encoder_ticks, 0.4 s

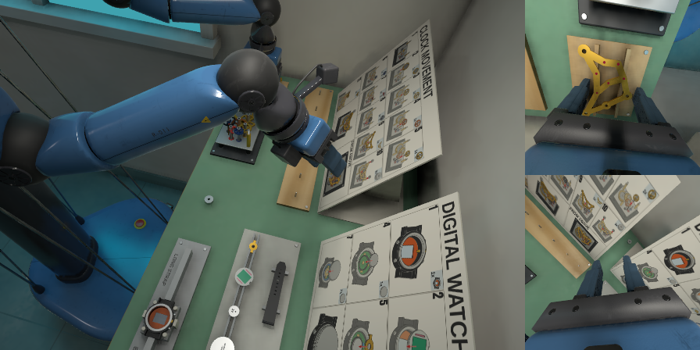R joints -4 12 103 0 -77 140, 631 -177 1078, 61 5 -79, 56 -73 39, 38. L joints 4 20 65 0 -85 64, 550 253 886, 0 0 -100, -93 36 0, 78. Torso joints 840. Base. Camera 478 -520 1520, 8 58 -81, 100 -6 5
2003,2183,3217,2052,1175,3640,38,2099,2277,2783,2047,1083,2778,78,840,0,0,2048

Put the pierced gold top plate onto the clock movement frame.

2003,2183,3216,2052,1175,3640,38,2098,2278,2781,2047,1084,2779,57,840,0,0,2048
